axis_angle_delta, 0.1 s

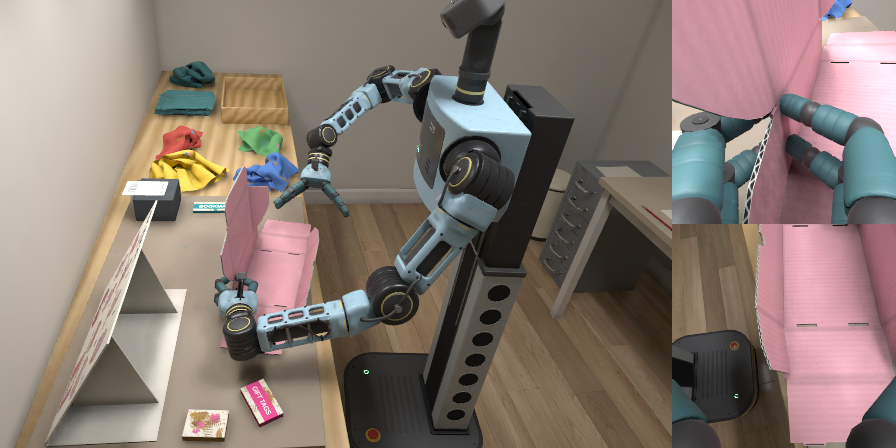R 366 -107 914, 10 75 -66, 99 -13 0, 112, tips 18 -93 114, 19 93 114, -19 94 113, -19 -94 113. L 541 131 860, 19 -96 -22, -98 -16 -14, 0, tips 19 3 124, 19 -9 129, -19 -5 127, -19 8 126. Base. Camera 403 1037 1669, -8 -82 -57, -100 4 8

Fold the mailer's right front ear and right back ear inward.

right position: 2.4 2.9 0.8; rotation: 0.97 0.20 0.15 1.0; gripper: 11.2; thumb: 0.0 -0.2 -0.2; index: 0.0 0.1 -0.1; middle: 0.0 0.0 0.0; ring: 0.0 0.0 0.0
left position: 0.0 -0.2 -0.8; rotation: -0.68 0.73 0.00 0.4; thumb: 0.0 -1.3 -0.8; index: 0.0 3.2 -2.4; middle: 0.0 2.8 -2.1; ring: 0.0 -3.0 -2.1
base: 0.0 0.0 0.0
